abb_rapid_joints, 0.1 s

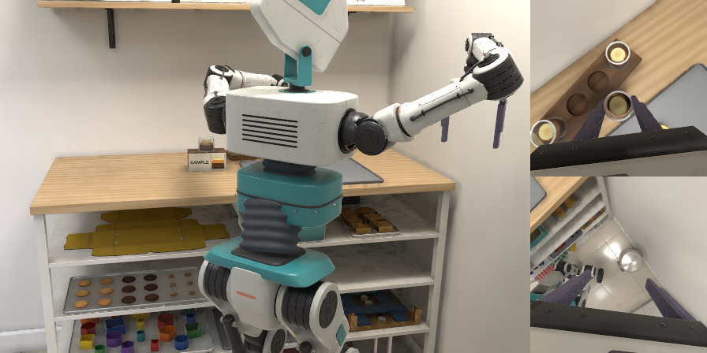R joints 2 119 19 108 125 -98 25, 340 -399 234, 0 0 -100, 0 -100 0, 128. L joints 109 42 -119 62 -81 65 34, 662 397 71, 33 9 -94, 28 -96 1, 59. Torso joints 315. Base. Camera -1274 -777 560, 81 53 -27, 55 -84 1
T_ROB_R: MoveAbsJ [1.6,119.4,18.8,107.5,124.6,-98.3,24.7], vmax, fine, tool0;
T_ROB_R: g_MoveTo 128.0;
T_ROB_L: MoveAbsJ [108.5,41.6,-119.3,61.8,-80.6,65.2,34.4], vmax, fine, tool0;
T_ROB_L: g_MoveTo 58.8;
Set_torso [315.1];
Set_base [0.0,0.0,0.0];

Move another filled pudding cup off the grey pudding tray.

T_ROB_R: MoveAbsJ [1.6,119.4,18.8,107.6,124.5,-98.3,24.7], vmax, fine, tool0;
T_ROB_L: MoveAbsJ [108.2,44.0,-118.9,60.3,-80.5,65.3,30.6], vmax, fine, tool0;
T_ROB_L: g_MoveTo 50.8;
Set_base [-0.1,0.0,0.0];
